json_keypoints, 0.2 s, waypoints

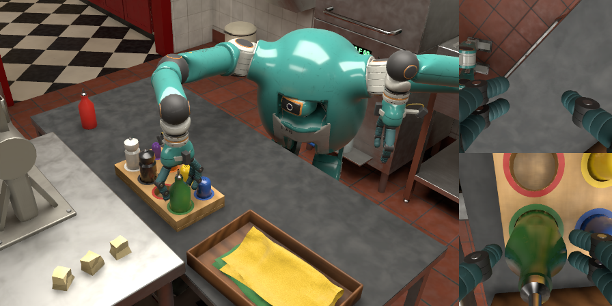R 661 -212 98, 1 0 -100, -87 50 -1, 63, tips 0 -41 145, 12 39 146, -12 39 146. L 437 268 185, 1 0 -100, 98 17 1, 49, tips 0 34 145, 12 -33 146, -12 -33 146. Base. Camera 1552 228 902, -78 -26 -57, -33 95 0
{"right": {"points": [659.3, -211.9, 218.3, 696.7, -232.7, 98.8, 625.1, -191.4, 97.8], "thumb": [0.0, -40.6, 145.2], "index": [11.5, 39.0, 146.2], "middle": [-11.5, 39.4, 146.2]}, "left": {"points": [435.3, 268.3, 304.7, 470.5, 273.8, 185.0, 402.6, 261.9, 184.4], "thumb": [0.0, 33.5, 145.4], "index": [11.5, -32.5, 146.4], "middle": [-11.5, -32.6, 146.3]}, "base": [0.0, 0.0, 0.000]}

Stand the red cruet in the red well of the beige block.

{"right": {"points": [660.9, -213.0, 218.4, 698.4, -233.6, 98.3, 623.6, -190.6, 98.5], "thumb": [0.0, -42.7, 145.2], "index": [11.5, 40.9, 146.2], "middle": [-11.5, 40.9, 146.2]}, "left": {"points": [435.8, 267.9, 304.5, 470.9, 273.2, 184.7, 402.4, 262.2, 184.3], "thumb": [0.0, 32.9, 145.4], "index": [11.5, -32.0, 146.3], "middle": [-11.5, -32.5, 146.3]}, "base": [0.6, -0.2, -0.001]}
